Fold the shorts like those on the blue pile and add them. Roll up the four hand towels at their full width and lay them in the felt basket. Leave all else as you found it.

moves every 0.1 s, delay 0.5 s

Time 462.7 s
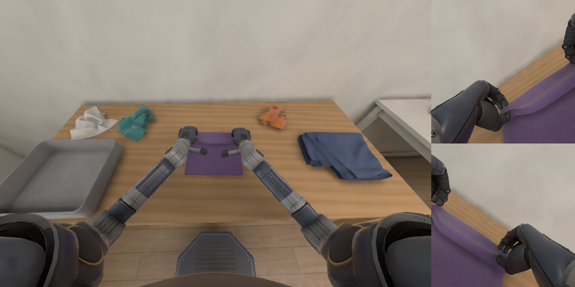C551 R524642373489586550495449586014t515533624i521562625m504562625r488559621l472563609e580625263 L473642375512586550494550414016t516468624i521437625m504437625r488439621l472435609e415622267 E500552

R500494517487499499500t500499500i500501500m500502500r500502500l500502500 L500495514486501502500t500501500e499470536
R500499519486499498500t500499500 L500500518486501502500m500499500l500499500e506471535
R500502521486499498500 L501502521486501501500
R500502520487499499500 L501502520487501501500
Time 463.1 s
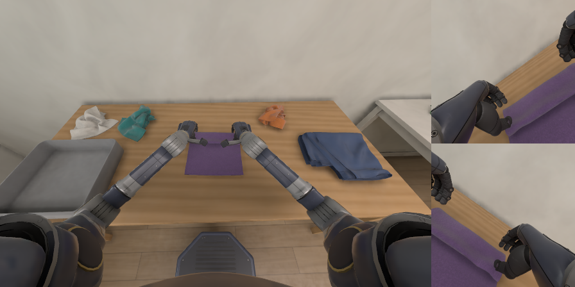C551 R524637375490592537494462592030t515524625i521569626m504569625r488569621l473571610e585617277 L473637376511592538492538408030t515476624i521431625m504431625r488430621l473428609e410615278 E500552

R500500511492499500500 L500500511492500501500
R500499502 L500498502498500500500
L500498498
hold
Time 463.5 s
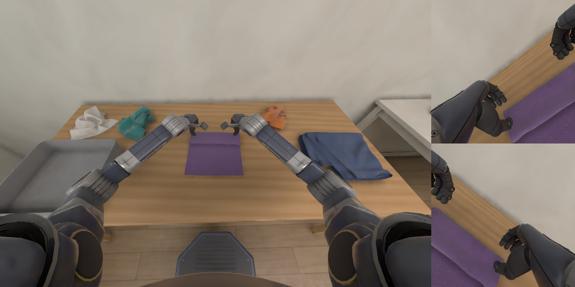C551 R523635382492598517492482598034t515522625i521571625m504572625r487572621l472574610e585605292 L473635382508598517490518402035t515478624i521428625m504428625r487428621l473426609e410602293 E500552

hold
R500500500
L500500500
R500500500 L499501501
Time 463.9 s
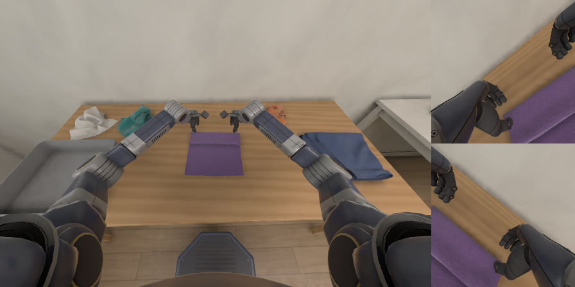C551 R523636387492600504490495599035t515522624i521571625m504572625r487572621l472574610e582598299 L473636387507600504489505401035t515478624i521428625m504428625r487428621l473426609e414596300 E500552

hold
hold
hold
R499515498495500499500t500497500i500503500m500503500r500503500l500503500 L501515501495500501500t500503500i500497500m500497500r500497500l500497500
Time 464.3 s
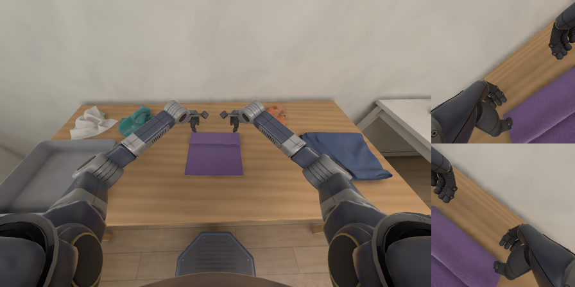C551 R523636387492600505490495599035t515522624i521571625m504572625r487572621l472574610e582599299 L473636387508600505489505401035t515478624i521428625m504428625r487428621l473426609e414596300 E500552

R499530497490500499500t500499500i500501500m500501500r500501500l500501500 L501530503490501501500t500501500i500499500m500499500r500499500l500499500
R499531499492500499500i500501500 L501530503492501501500
R500523500495499500500i500499500m500498500r500499500e493499504 L501523501496500501500t500499500i500499500r500501500l500501500
R500516498497499500500r500499500 L500517499497500500500i500501500m500501500
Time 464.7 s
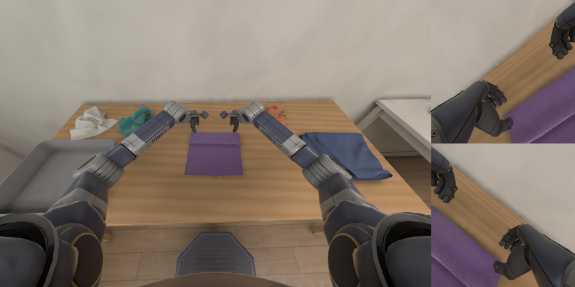C551 R523636387492600505490494599035t515522624i521571625m504572625r487572621l472574610e582599299 L473636388508600505489506401035t515478624i521428625m504428625r487428621l473426609e414596300 E500552

R500511498498500500500m500499500 L500512498498500500500
R500507498 L500506498
hold
Lt501501500
